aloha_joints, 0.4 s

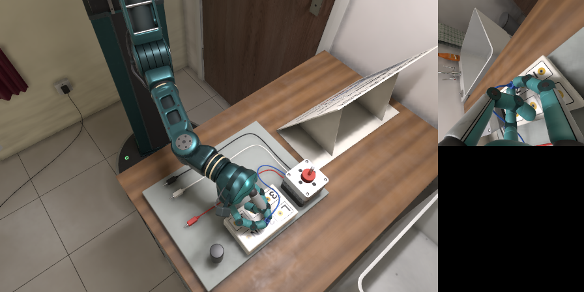R joints 2 16 70 102 -30 78, 665 96 942, 70 38 -61, -54 -28 -80, 20, tips 0 29 103, 11 7 149, -12 7 149. Torso joints 763. Base. Camera 820 -107 1607, -48 24 -84, 41 91 2
[0.029, 0.275, 1.228, 1.782, -0.528, 1.366, 0.14, 0.000, 0.029, 0.103, 0.011, 0.007, 0.149, -0.012, 0.007, 0.149, 0.763, 0.000, 0.000, 0.000]

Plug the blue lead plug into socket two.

[0.026, 0.293, 1.145, 1.887, -0.542, 1.245, 0.04, 0.000, 0.029, 0.103, -0.002, -0.001, 0.141, 0.002, -0.001, 0.141, 0.763, 0.000, 0.000, 0.000]
